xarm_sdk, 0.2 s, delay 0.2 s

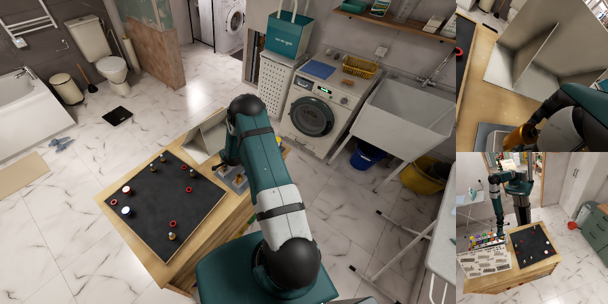R 609 -25 100, 0 0 -100, 100 -7 0, 18, tips 17 23 125, 15 69 126, 7 44 70. Base. Head -18 52. Camera 12 149 1001, 59 -19 -79, -31 -95 0
arm.set_servo_cartesian([609.2, -25.2, 100.4, 179.9, 0.0, 85.8])
arm.set_gripper_position(163)
arm.move_thumb(16.9, 23.0, 124.9)
arm.move_index(15.0, 68.6, 126.1)
arm.move_middle(6.5, 44.4, 69.5)
base.move(0.0, 0.0, 0.0)
head.move(-18.2, 51.8)

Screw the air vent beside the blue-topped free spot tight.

arm.set_servo_cartesian([609.3, -25.5, 100.0, 180.0, 0.0, 85.8])
arm.set_gripper_position(131)
arm.move_thumb(-2.2, 28.0, 124.3)
arm.move_index(33.6, 64.5, 125.5)
arm.move_middle(6.5, 44.4, 68.8)
